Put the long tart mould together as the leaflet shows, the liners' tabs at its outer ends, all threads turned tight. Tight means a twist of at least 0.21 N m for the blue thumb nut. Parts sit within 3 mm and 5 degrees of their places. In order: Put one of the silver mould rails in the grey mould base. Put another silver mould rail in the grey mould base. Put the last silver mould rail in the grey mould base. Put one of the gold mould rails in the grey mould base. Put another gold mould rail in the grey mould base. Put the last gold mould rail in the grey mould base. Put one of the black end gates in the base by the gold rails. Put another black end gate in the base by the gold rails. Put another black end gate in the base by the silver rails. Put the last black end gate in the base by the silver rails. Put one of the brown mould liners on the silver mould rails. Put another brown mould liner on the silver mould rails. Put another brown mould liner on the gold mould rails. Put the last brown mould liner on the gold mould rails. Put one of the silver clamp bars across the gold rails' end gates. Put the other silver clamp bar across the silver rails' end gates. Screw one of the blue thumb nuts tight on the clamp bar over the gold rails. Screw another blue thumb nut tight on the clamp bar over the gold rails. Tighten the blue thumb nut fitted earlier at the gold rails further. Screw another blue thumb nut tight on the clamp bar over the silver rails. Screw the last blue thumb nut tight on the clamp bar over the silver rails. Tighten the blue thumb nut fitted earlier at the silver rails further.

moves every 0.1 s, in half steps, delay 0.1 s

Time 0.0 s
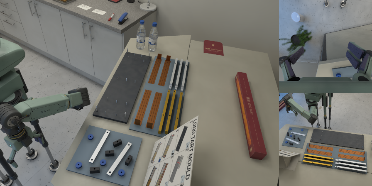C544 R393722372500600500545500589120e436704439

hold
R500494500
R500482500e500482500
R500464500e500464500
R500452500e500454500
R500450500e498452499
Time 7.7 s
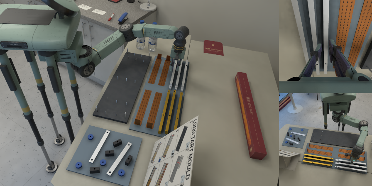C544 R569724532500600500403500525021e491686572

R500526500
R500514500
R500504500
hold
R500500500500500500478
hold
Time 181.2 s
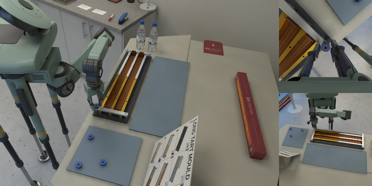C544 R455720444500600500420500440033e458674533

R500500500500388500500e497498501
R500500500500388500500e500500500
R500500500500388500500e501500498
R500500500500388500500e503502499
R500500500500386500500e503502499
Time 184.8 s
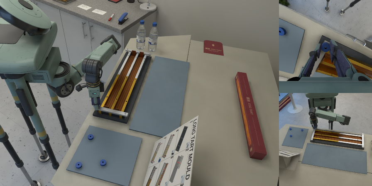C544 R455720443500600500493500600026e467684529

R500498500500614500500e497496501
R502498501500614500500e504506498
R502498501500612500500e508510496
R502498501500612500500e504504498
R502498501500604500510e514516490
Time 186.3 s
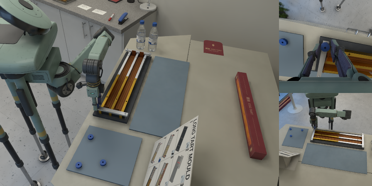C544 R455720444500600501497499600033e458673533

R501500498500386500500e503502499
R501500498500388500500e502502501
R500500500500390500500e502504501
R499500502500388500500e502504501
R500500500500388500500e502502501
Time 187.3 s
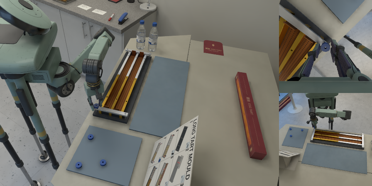C544 R455720443500600500415500448033e458674532

R500500500500386500500e493494503
R500500500500390500500e499500502
R500500500500388500500e500502500
R500500500500386500500e501500498
R500500500500388500500e501500498
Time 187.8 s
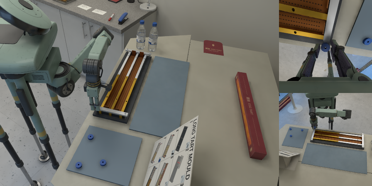C544 R455720444500600500503500400033e457673533

R500500500500388500500e501500498
R500500500500386500500e494494501
R500500500500392500500e480480501
R500500500500432500500
hold
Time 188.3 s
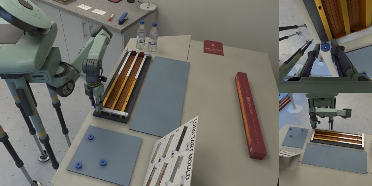C544 R455720443500600500585500447033e455671533

hold
hold
R500500500500516500489
R500500500500536500500
R500500500500568500500e550550490
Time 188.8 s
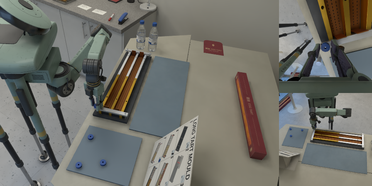C544 R455720443500600500583500444030e454670533

R500500500500596500500
R500500500500612500500
R500500500500614500494e537542484
R500500500500614500500e511512495
R500500500500614500500e497498501
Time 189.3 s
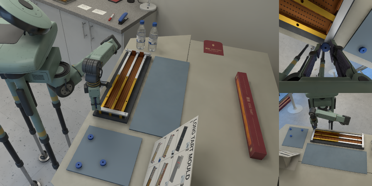C544 R455720444500600500505500400026e467684530

R500500500500612500500e497498501
R500500500500612500500e497496501
R500500500500612500500e499498502
R500500500500612500500e497496501
R500500500500612500500e497498501
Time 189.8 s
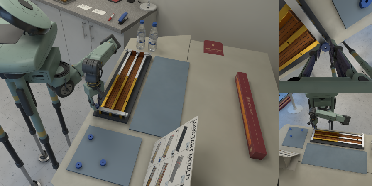C544 R455720444500600500417500444026e467684530

R500500500500612500500e504504498
R500500500500612500500e508508496
R500500500500612500500e504504498
R500500500500616500500e500500500
R500498500500614500500e497496501
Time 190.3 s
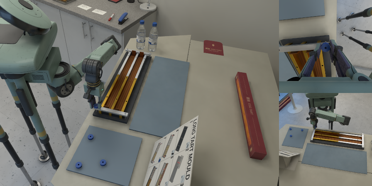C544 R455720443500600500410500544026e468684529

R500498500500612500500e497496501
R500498500500614500500e498498499
R500498500502614501500e500496500
R500498500502614501500e499494502
R500498500500612500500e497496501
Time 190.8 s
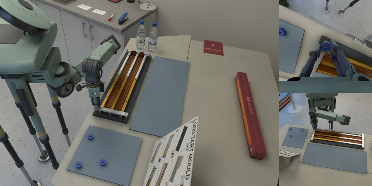C544 R455720443500600500494500600026e468684529

R500498500500612500500e499498502
R500498500500610500500e500498500
R500498500500614500500e504504498
R500498500500614500500e519524489
R500498500500608500500
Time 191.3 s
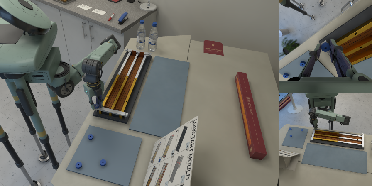C544 R455720443500600500583500556026e468684529

R500498500500566500500e531536480
R500498500500524500500
hold
hold
hold
hold
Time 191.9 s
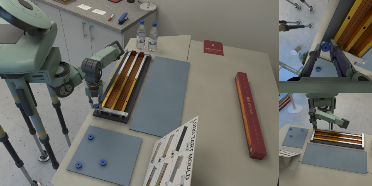C544 R455720444500600500598500519026e473691526

hold
R500496500
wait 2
R500496500500492500510
R500496500500484500507
hold
R500500500500496500500
hold
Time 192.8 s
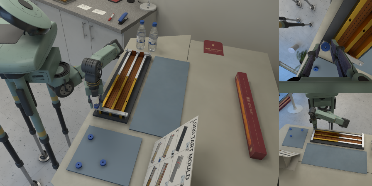C544 R455720444500600500597500526033e472689527

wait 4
R500502500
hold
R500502500
hold
hold
hold
R499480497500498500500
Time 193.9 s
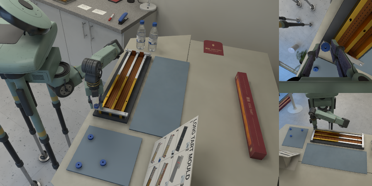C544 R455720444500600500597500526033e472690527

R500462493500490500505
R506464473500468500500
R511478452500444500500e484424474
R515490435500428500500
R515496431500420500500e504444447
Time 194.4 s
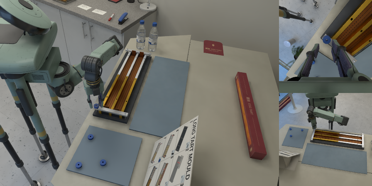C544 R456713438500600500588500547038e470679523

R518500427498416499500e529478432
R519500426498414499500e543500425
R516500426498416499500e541506424
R514502425498416499500e537506424
R516502426498416499500e530506426
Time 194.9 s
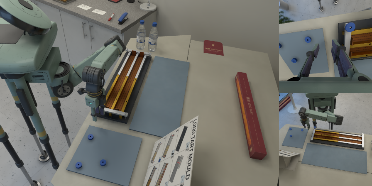C544 R460713419500600501531499595038e477671505

R516500429498416499500e528508427
R516500429498418499500e517500432
R516500426498416499500e514500430
R516500426498416499500e511502430
R516502426498416499500e508502431
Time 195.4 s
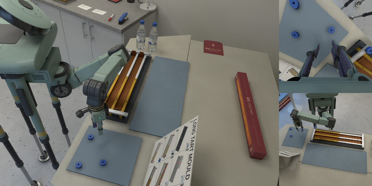C544 R465713399500600501456499590038e483672485

R516502429498416499500e508508431
R516500426498416499500e501502431
R516502426498416499500e495498432
R516508429498418499500e496504435
R515524442498432499500e500512450
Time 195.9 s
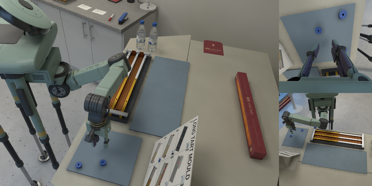C544 R469713379499600500405499532038e484672466

R510544456498448499500
R505552475498470499500
R503548492
R500528500
R501512503500500500500
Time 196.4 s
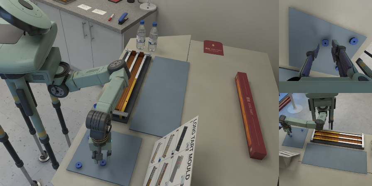C544 R471723369500600500400500493038e485676458

hold
hold
R500516500
R500530500500498500500
R499534502
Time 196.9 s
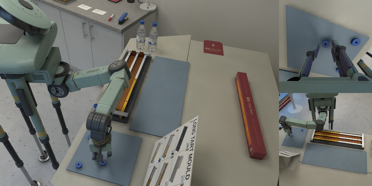C544 R471726370500600500400500493038e485677458

R499526502
R500514500
hold
R500500500
R500500500500500500462
hold
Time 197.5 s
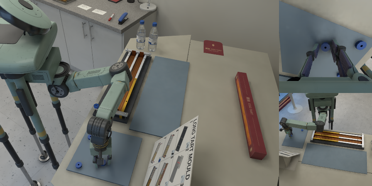C544 R471731370500600500400500492038e486679458

hold
hold
hold
hold
hold
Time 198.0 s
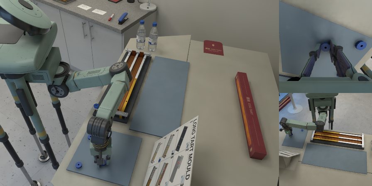C544 R471731370500600500400500492026e486679458

hold
hold
hold
R500478500
R500454500
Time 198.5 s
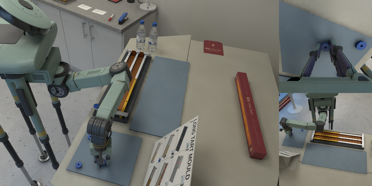C544 R471731370500600500400500492026e486679458

R501432503500496500500
R503422509500488500500
R511434527500464500500e498488518
R516454547500438500500e501494537
R521478558500424500500e502492554
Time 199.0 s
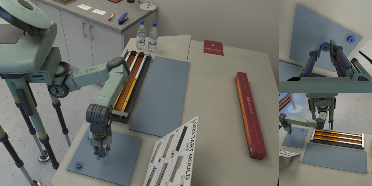C544 R472715373500600500402500479026e484673460

R521492562502416501500e506502559
R521500562502416501500e502498562
R523502562502414501500e495492564
R522500561502416501500e499504559
R521500562502416501500e494502559
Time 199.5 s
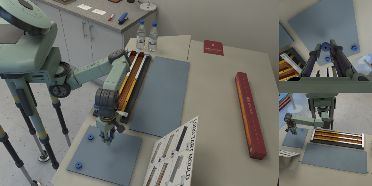C544 R478712389500600499443499418026e484672477

R522500563502416501500e489496563
R522500561501418498500e492506558
R522500561501416498500e487500559
R523502562502414501500e480492561
R522498563502416501500e485504558
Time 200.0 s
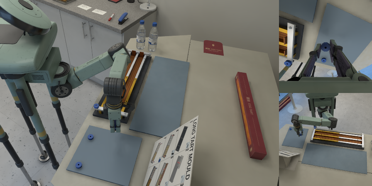C544 R483712405501600500517499401026e482673493

R522498563500416500500e481504557
R522500561500416500500e468488558
R522500561502416501500
R520502559502420501500
R519504554500426500500e470492545
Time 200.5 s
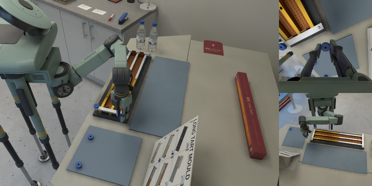C544 R489712422500600500581500442026e474670509

R514508541500446500500e492518533
R510512524500468500500e501520520
R505510511502486501500e500508507
hold
hold
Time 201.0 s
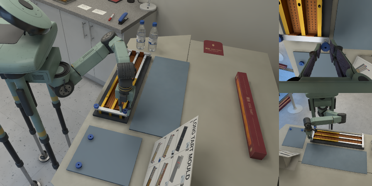C544 R493714431500600500598500481026e470672517

hold
R500500500
R499502504
R500504507
R502506508
R502506508500498500500
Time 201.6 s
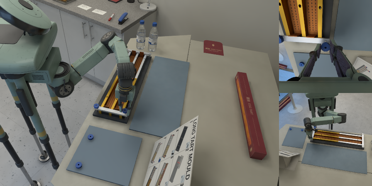C544 R493714432500600500598500481026e470672517

R502506508
R501506506
R501510503
R500512500
R500512500
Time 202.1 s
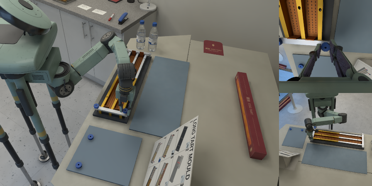C544 R493717433500600500598500481026e470673519

R500510500
R500512500
R500510500
hold
hold
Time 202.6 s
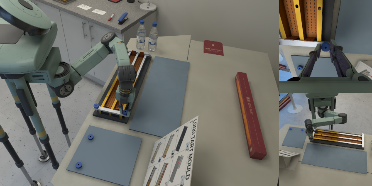C544 R493719433499600500598501481026e470674519

R500502500500544500505
R500502500500590500500e528546497
R500500500500608500500
R500500500498608499500e518536498
R500500500498608499500e508520498
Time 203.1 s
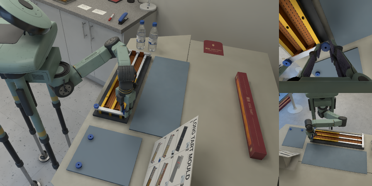C544 R493719434500600500570500428026e474681519

R500500500500606500500e504508498
R500500500500608500500e504506498
R500500500500608500500e499498502
R500500500500608500500e500500500
R498500499500606500500e498496499
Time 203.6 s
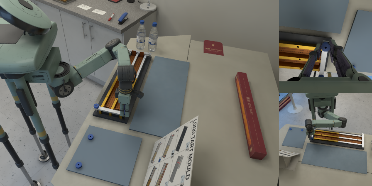C544 R493719434500600500477500403026e476683519

R498500499500606500500e497496501
R498500499500608500500e500500500
R498500499500608500500e499496497
R498500499500608500500e500500500
R498500499500608500500e498496499
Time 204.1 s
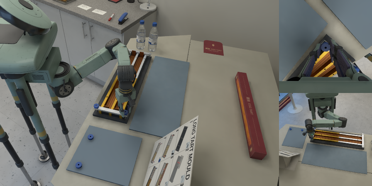C544 R493719434501600500406501466026e475683519

R498500499500608500500e504506498
R498500499500608500500e504506498
R498500499502608501500e501496496
R498500499500606500500e501500498
R498500499500608500500e497496501
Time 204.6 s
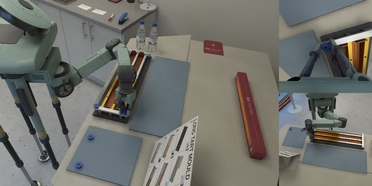C544 R493719434500600500420500560026e476683519

R498500499500608500500e498496499
R498500499500606500500e500500500
R498500499502608501500e500496500
R497500501500606500500e501500498
R497500501500608500500e497496501
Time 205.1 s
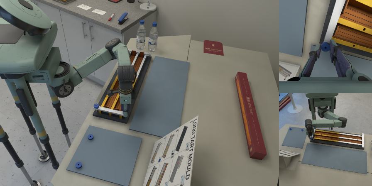C544 R493719433500600500507500600026e475683519

R497500501502608501500e504506498
R497500501502608501500e501502498
R500500500502600501510e504506498
R499500502500548500507
R500500500500490500500
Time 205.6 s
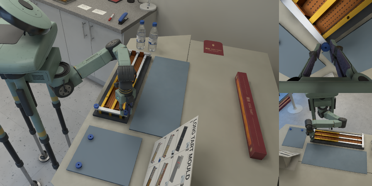C544 R493719433500600500584500555028e476684518

R500500500500436500500
R500498500500402500500
R500498500500390500500
R500500500500390500500e482468502
R500500500500390500500e496494502
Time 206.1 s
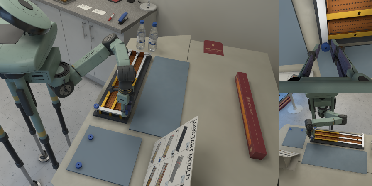C544 R493719433500600500526500597033e471676519

R500500500500388500500e499498502
R500500500500388500500e499502504
R500500500500388500500e496496502
R500500500500388500500e497496501
R500500500500388500500e503504499
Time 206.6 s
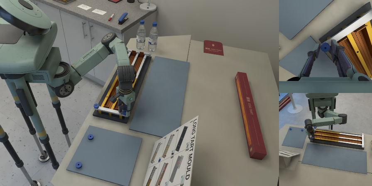C544 R493719434500600500429500571033e471675519

R500500500498390499500e499502502
R500500500498388499500e499500502
R500500500500386500500e504506501
R500500500500388500500e501500498
R502500501500388500500e498496499
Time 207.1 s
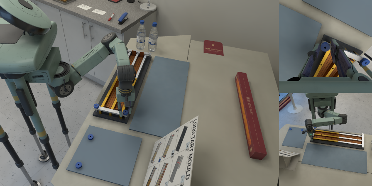C544 R493719434500600500403500475033e471675520

R500500500500388500500e498498499
R500500500500386500500e500500500
R500500500500388500500e500500500
R500500500500386500500e500500500
R500500500500388500500e500502500
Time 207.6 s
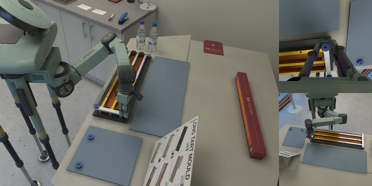C544 R493719434500600500474500404033e470675520

R500500500500388500500e503504499
R500500500500388500500e503502499
R500500500500388500500e500498500
R500500500500390500500e500500500
R500500500500388500500e488482499
